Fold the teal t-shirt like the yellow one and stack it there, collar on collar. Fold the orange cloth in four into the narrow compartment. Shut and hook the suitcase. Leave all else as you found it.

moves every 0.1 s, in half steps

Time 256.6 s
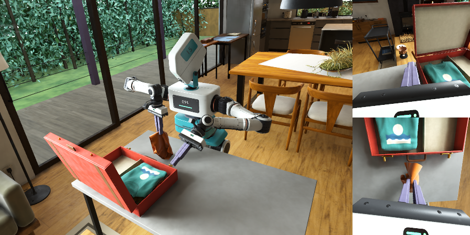C527 R461674556499600499435500576011e419617617 L482669472435546440429491570000e599652522

R448466493493536504500
R446472489493536504500
R443478488493534504500
R446488489494532502500
R449496490494530502497
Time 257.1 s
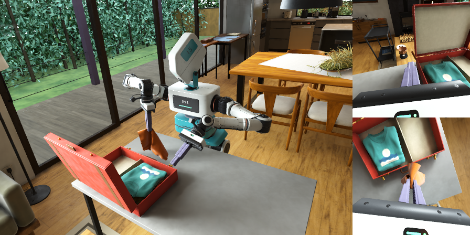C527 R446667553496600494464504593010e416614623 L482669472435546440429491570000e599652522

R449500490492528503497
R448500488492528503497
R445500487492528503497
R444500486492528503497e491498515
R442500487491526501497e492498514
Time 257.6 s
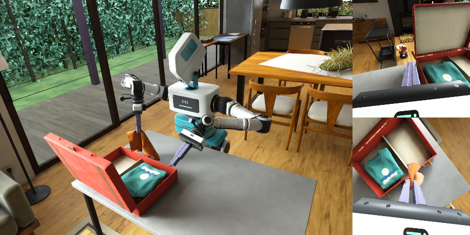C527 R431668549491599488491511599010e413614627 L482669472435546440429491570000e599652522

R444500486491526501497
R444500486491526501497
R444500483491524501497
R445500480491524501497
R447500479491524501497
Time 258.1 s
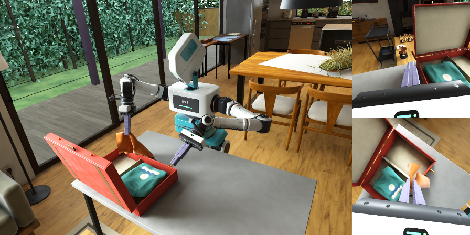C527 R416667545488598483515519597010e411616629 L482669472435546440429491570000e599652522

R450500477491522501497
R452500476491520501497
R455502474491520501497
R458502470489520502497
R458506467489518502497
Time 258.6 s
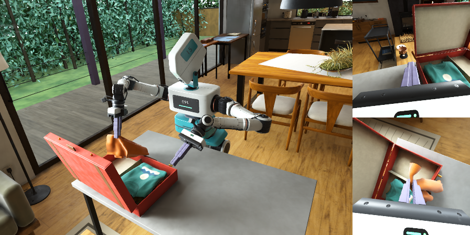C527 R403668537484596477534527590010e411618626 L482669472435546440429491570000e599652522

R459512469490516499500
R460516466490516499497
R460518466491516501500
R462520465489514502500
R462524462489514502500
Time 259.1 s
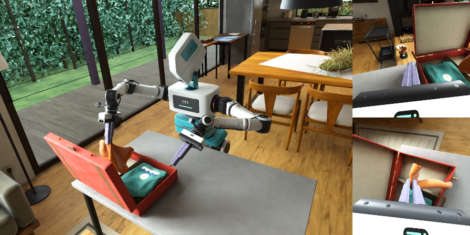C527 R392672528480594471547535581009e412623621 L482669472435546440429491570000e599652522

R466522465491512501500
R473520468493510500497
R477516474494508502500
R484512482494504502500
R492506491
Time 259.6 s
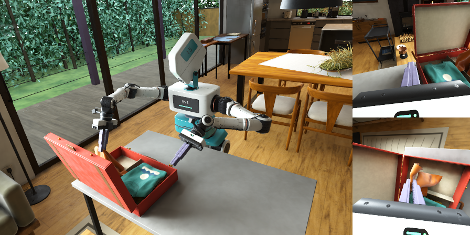C527 R384677520477592467554540574009e415628615 L482669472435546440429491570000e599652522

hold
hold
hold
hold
hold
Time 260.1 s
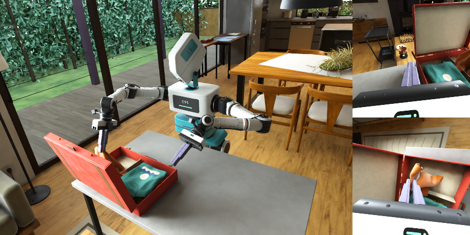C527 R384678520477591467554541574009e414628615 L482669472435546440429491570000e599652522

hold
hold
hold
hold
hold
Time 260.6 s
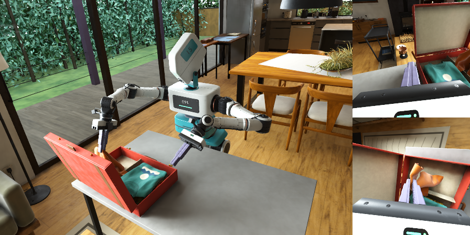C527 R384678520477591467554541574009e414628615 L482669472435546440429491570000e599652522

hold
hold
hold
hold
hold
